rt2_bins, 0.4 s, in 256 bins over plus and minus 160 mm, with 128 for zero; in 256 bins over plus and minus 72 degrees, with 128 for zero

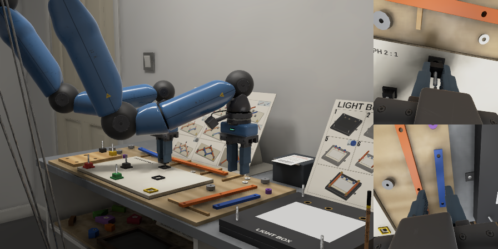R 451 -440 933, 0 0 -100, 0 -100 0, 32. L 492 -64 888, 0 0 -100, -1 -100 0, 21. Base. Camera -429 -1256 1248, 64 75 -16, 76 -65 -1

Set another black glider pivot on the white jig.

0 128 128 128 128 128 128 166 128 128 127 128 128 128 255 128 128 128
